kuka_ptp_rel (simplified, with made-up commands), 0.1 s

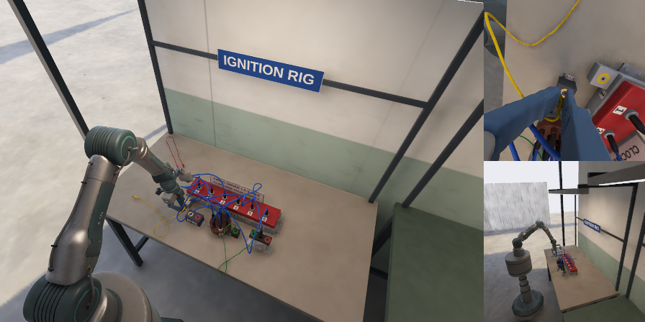R joints 7 53 102 -29 27 126, 569 -117 100, -1 -22 -98, 96 -26 5, 8. Torso joints 330. Base. Camera -141 -449 1179, 70 5 -71, 9 -100 2

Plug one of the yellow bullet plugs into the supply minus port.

PTP_REL {A1 0.75, A2 0.44, A3 -0.48, A4 -0.10, A5 -0.14, A6 -0.65}
GRIP(0.1)
